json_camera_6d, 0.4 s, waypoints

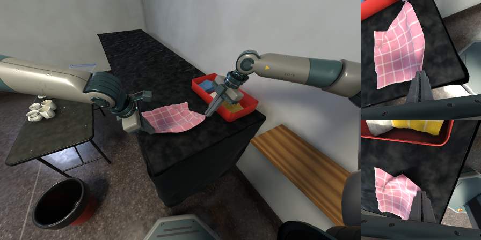R 134 -32 617, -37 64 67, 43 76 -49, 2. L -121 43 545, 26 45 85, 31 80 -52, 2. Base. Head -6 46. Camera 522, 0 -69 -72
{"right": {"position": [0.134, -0.032, 0.617], "rotation": [0.823, -0.105, 0.558, 0.429, 0.758, -0.491], "gripper": 0.002}, "left": {"position": [-0.121, 0.043, 0.545], "rotation": [0.914, -0.401, -0.068, 0.311, 0.796, -0.519], "gripper": 0.002}, "base": [0.000, 0.000, 0.000], "head": [-0.099, 0.799]}

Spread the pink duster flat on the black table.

{"right": {"position": [0.147, 0.004, 0.612], "rotation": [0.758, -0.255, 0.601, 0.585, 0.674, -0.451], "gripper": 0.000}, "left": {"position": [-0.110, 0.080, 0.540], "rotation": [0.962, -0.248, -0.111, 0.142, 0.808, -0.572], "gripper": 0.004}, "base": [0.000, 0.000, 0.000], "head": [-0.100, 0.799]}
